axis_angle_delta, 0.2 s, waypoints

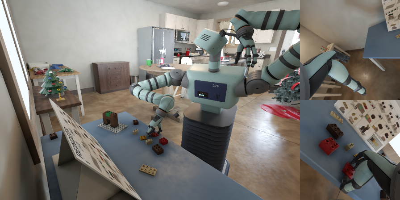R 498 -178 738, 1 0 -100, 95 -32 1, 27, tips 13 12 91, 13 67 91, 5 37 62. L 329 152 1136, 0 0 -100, -82 -57 0, 81, tips 13 10 103, 18 -89 104, 3 -90 105. Base. Camera 1060 188 1194, -77 -54 -34, -58 82 0

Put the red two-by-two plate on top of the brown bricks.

right position: 0.0 0.0 -0.3; rotation: -0.49 0.74 0.46 0.1; gripper: 2.7; thumb: 0.0 0.1 0.1; index: 0.0 0.0 0.0; middle: 0.0 0.0 0.0
left position: 0.0 0.0 0.0
base: 0.0 0.0 0.0
